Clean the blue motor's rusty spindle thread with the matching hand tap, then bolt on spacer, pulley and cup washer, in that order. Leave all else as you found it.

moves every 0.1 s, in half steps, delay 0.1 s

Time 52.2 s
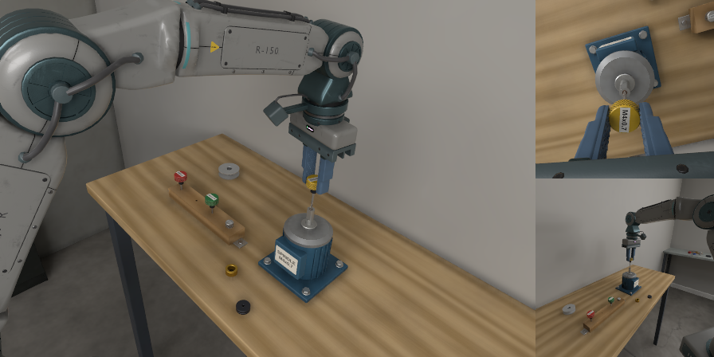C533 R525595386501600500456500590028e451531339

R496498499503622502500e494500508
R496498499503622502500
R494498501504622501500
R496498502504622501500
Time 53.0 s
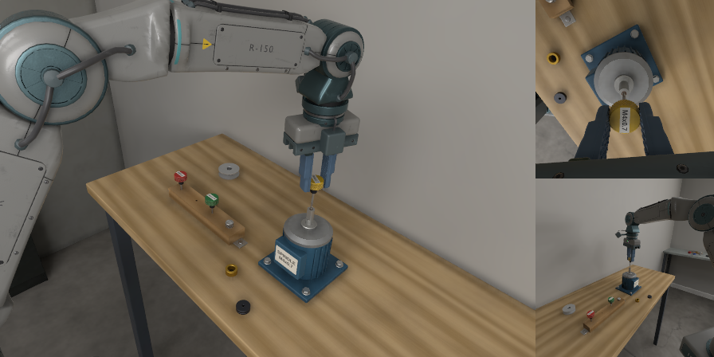C533 R525595385500600499597501526028e448532345

R498498503503622500500
R499498502503622500500e493500510
R499498502503612500500
R499498502503572500500
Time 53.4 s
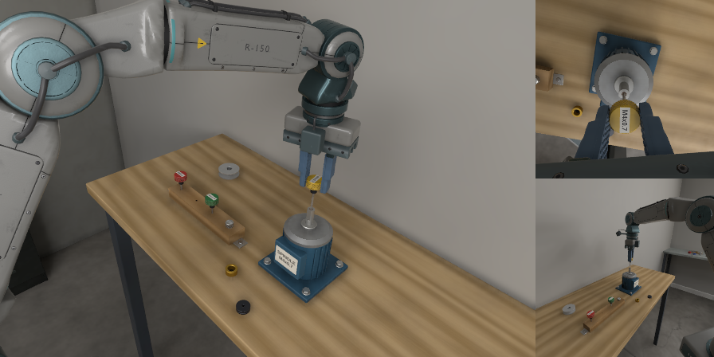C533 R525595385500600499581500442028e446533348

R499498502501520498510
R499498502500456500500
R499498502500406500500
R501500498498386499500
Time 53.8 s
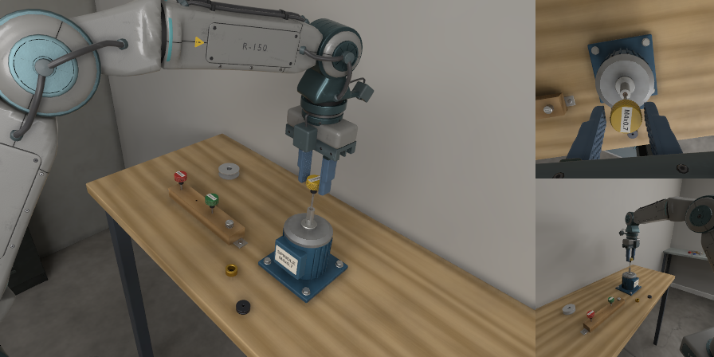C533 R525595386500600500570500429038e445533349

R498500499498382499500
R500500500498380499500
R500500500498380499500
R500500500498382499500
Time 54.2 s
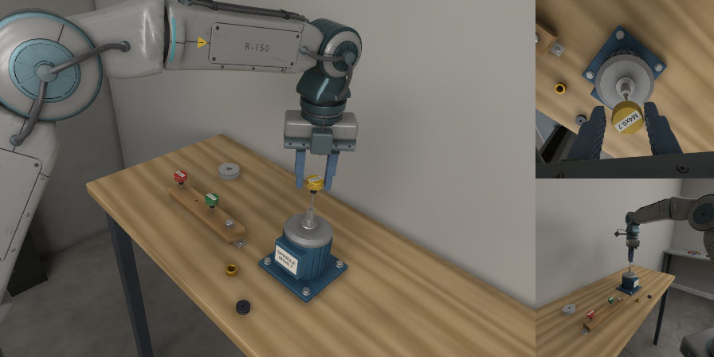C533 R525595386500600500600500507038e447532345

R500500500498382499500
R501500498497380500500
R500500500497380500500e513500482
R500500500498380499500
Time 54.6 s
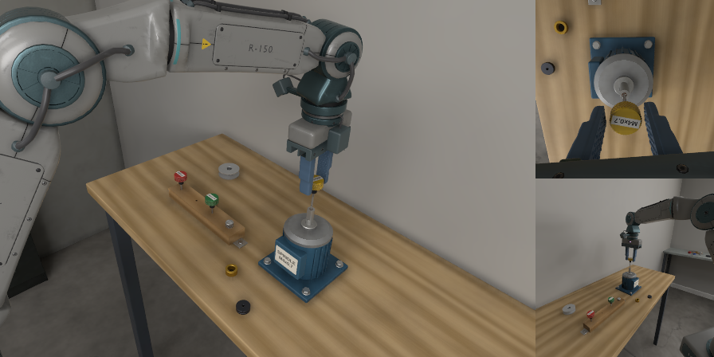C533 R525595385500600500558500581038e448531342

R500498500498382499500
R500500500498382499500
R500500500498380499500
R498500499498380499500
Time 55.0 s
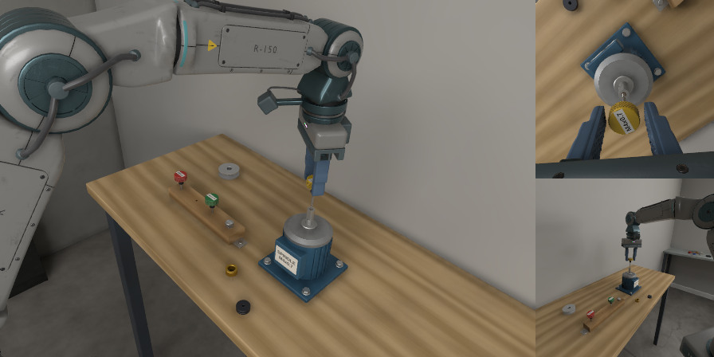C533 R525595386500600500474500597038e451531339

R500500500497382498500
R500500500497382498500
R500500500498380499500e512502481
R498500499498380499500
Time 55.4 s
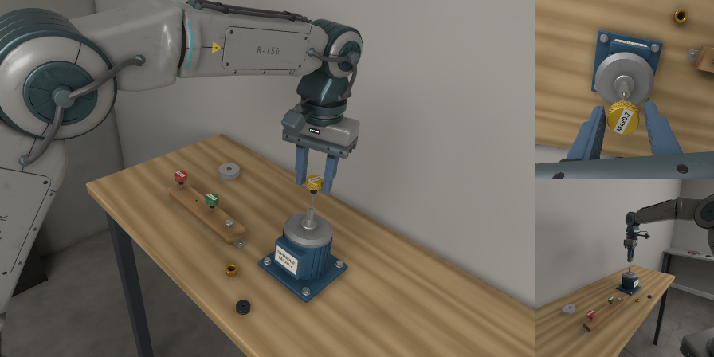C533 R525595386500600500409500541038e452531336

R501500498498382499500
R499500502498382499500
R500500500498380499500
R500500500498380499500
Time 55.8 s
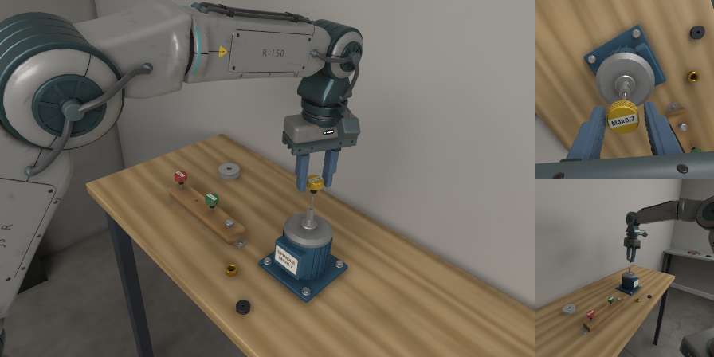C533 R525595385500600500410500456038e455532333

R500498500498382496500
R500500500500382497500e513504480
R498500499498380499500
R501500498497380498500
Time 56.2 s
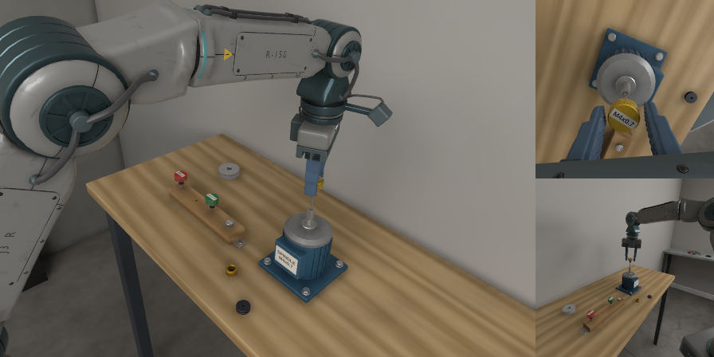C533 R524595386500600500477500403038e457532330

R500500500498388499462
R498498499498430499500
hold
R500500500500496500500
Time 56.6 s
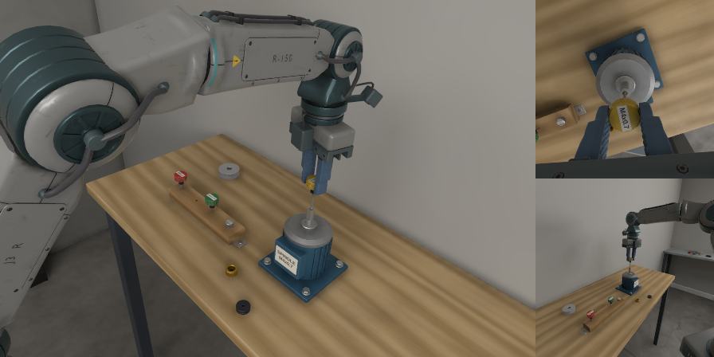C533 R525595385500600500549500413028e459533327

hold
hold
R502500501502550501500
R502500501502598501500
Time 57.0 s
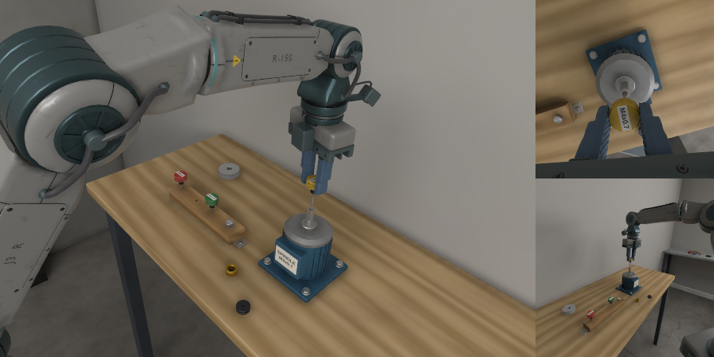C533 R525595385500600500551500414028e459533327

R502500501502618501500
R500500500503622502500
R500500500504622501500
R501500498504620501500e491496508
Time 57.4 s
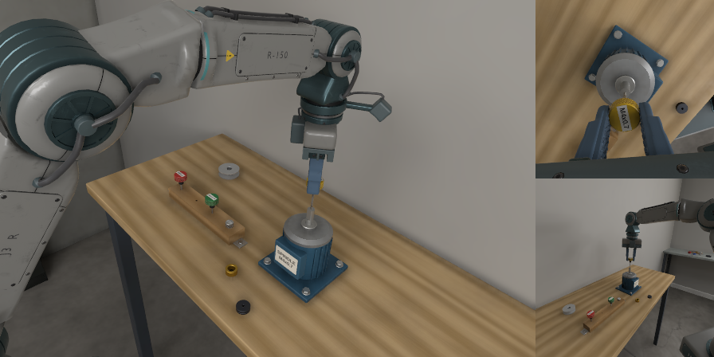C533 R525595386500600499474499403028e457533331

R501500498504620501500
R500500497503620502500
R500500497502620501500
R498500496502620501500
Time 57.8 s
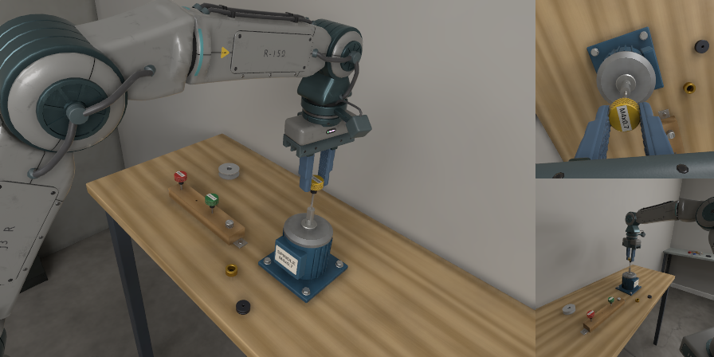C533 R525595386500600500409500458028e455532333

R498500496502620501500
R496500495502620501500
R495500496503620502500
R495500496503620502500
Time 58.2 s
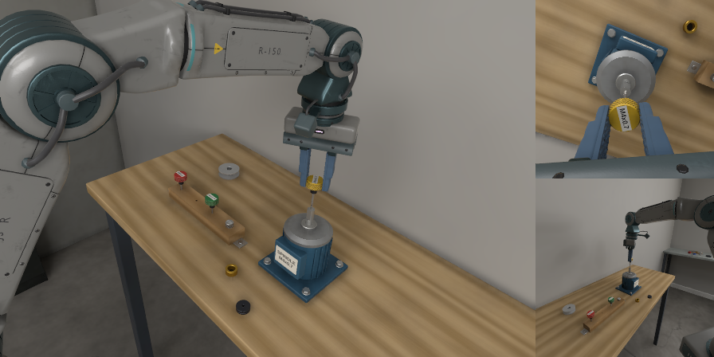C533 R525595386501600500410501544028e452532337

R495500496502620504500e496500509
R494500498502620504500
R494500498505620504500
R494500498505620504500
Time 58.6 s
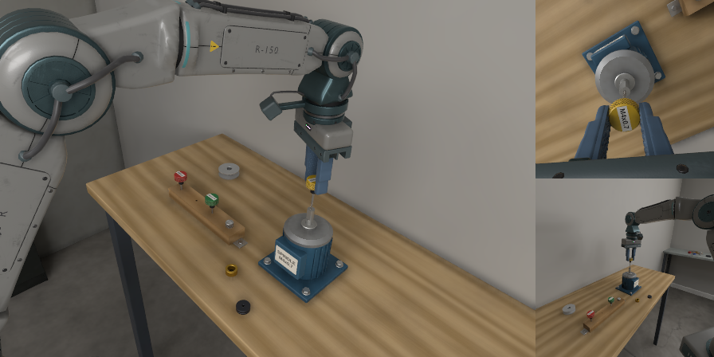C533 R526595386501600500477501597028e451531339

R493500500505620504500
R494500501503620502500
R494500501503620502500
R496500502504620501500
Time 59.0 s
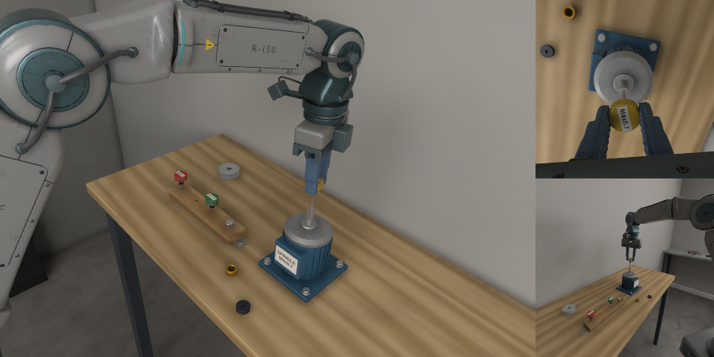C533 R525595385500600499561500580028e449532343

R495500504504620501500e491500508
R496500505504620501500
R496500505504620501500
R498500503503620500500
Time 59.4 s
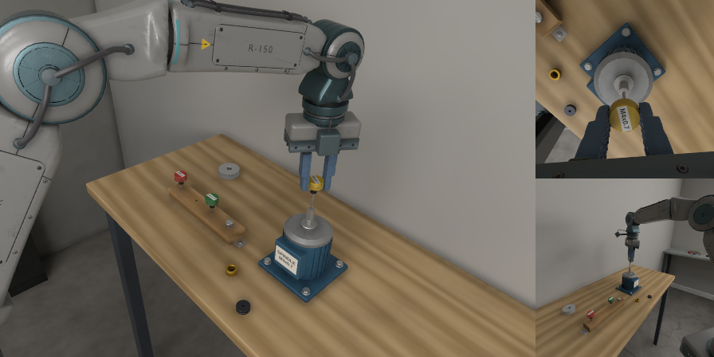C533 R525595385500600500600500503028e447532346

R499500504503620500500
R499500504503612500500
R499500504503570500500
R499500504503518500510
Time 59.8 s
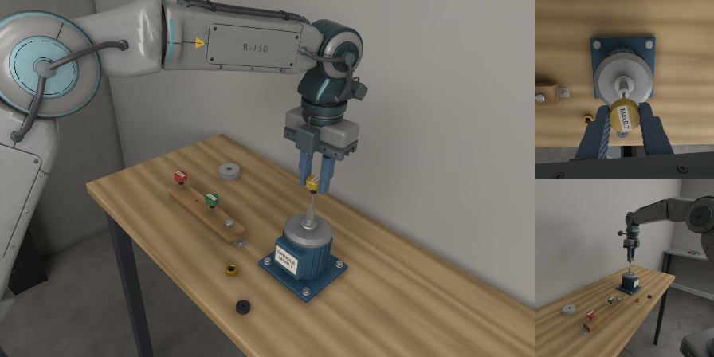C533 R525595385500600499568500426028e445533350

R500500503501456498500
R500500503500406500500
R500500500500384500500e512494477
R500500500498382499500
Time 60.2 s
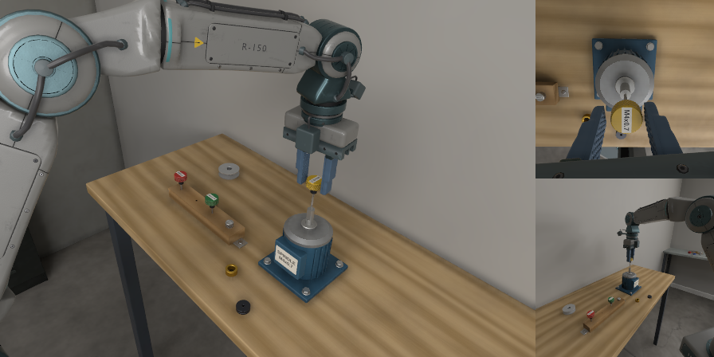C533 R525595386500600500583500444038e445533349

R498500499498382499500
R499500502498380499500
R500498500498380499500
R500498500497380500500
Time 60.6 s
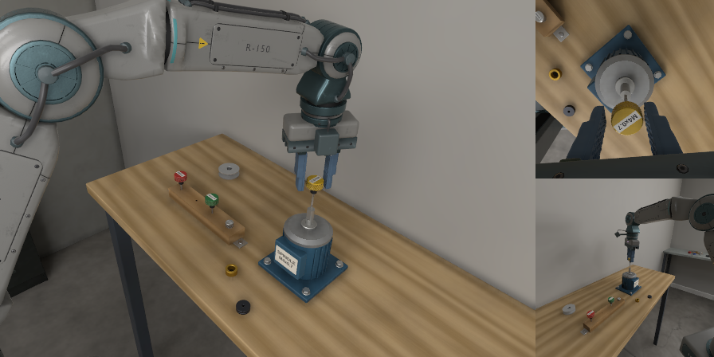C533 R525595386500600500596500528038e447532345

R500500500497380500500
R501502498498382499500
R501500498498382499500
R500498500498380499500e512500481
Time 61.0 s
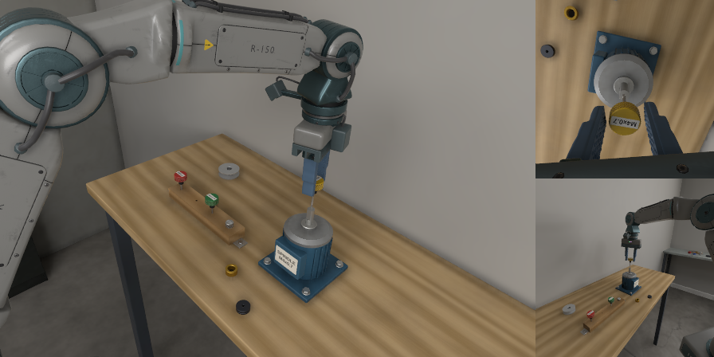C533 R525595385500600500539500592038e449531342

R499500502498380499500
R498500499498382499500
R500500500497382498500
R500500500497380498500
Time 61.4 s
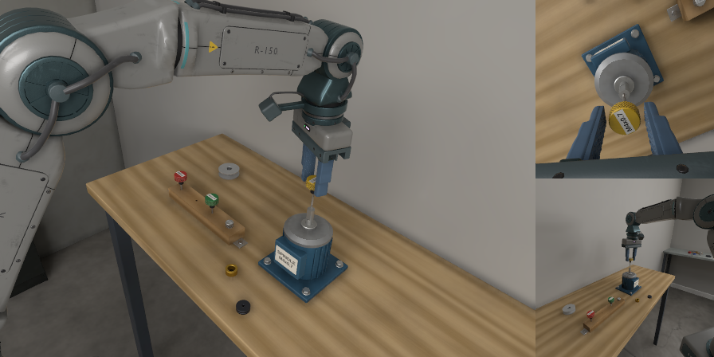C533 R525595385500600501454499589038e451531338

R500500500498380499500
R500500500498382499500
R500500500498382499500
R500500500497380498500e514502481
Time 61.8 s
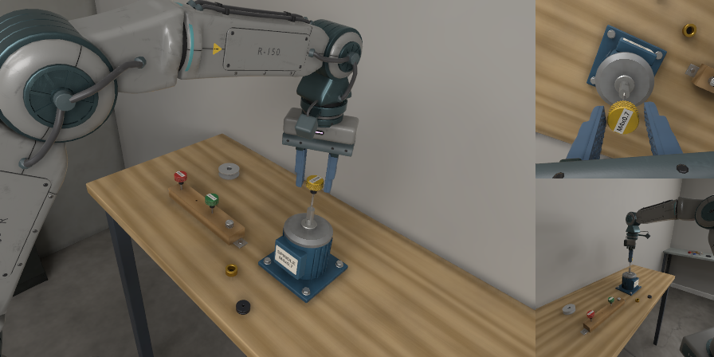C533 R525595385500600501402500520038e453531336

R500500500497380498500
R501500498498382499500
R500500500498382499500
R498498499498380499500
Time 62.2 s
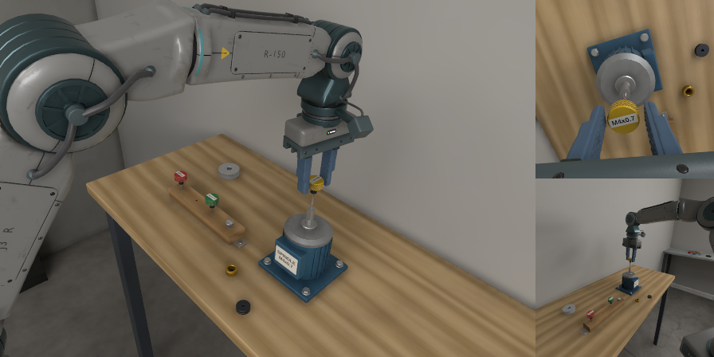C533 R525595385500600500422500437038e455532332

R498500499498380499500
R500500500498380499500
R500500500497382498500
R500500500500390497462
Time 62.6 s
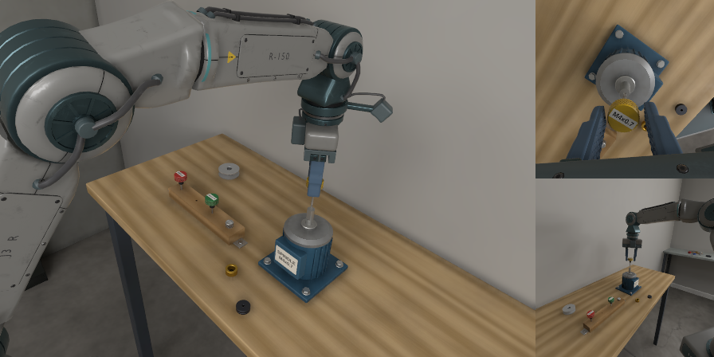C533 R525595385500600500499500400038e458533329

R500500500501430498500
R500500500500474500500
hold
hold
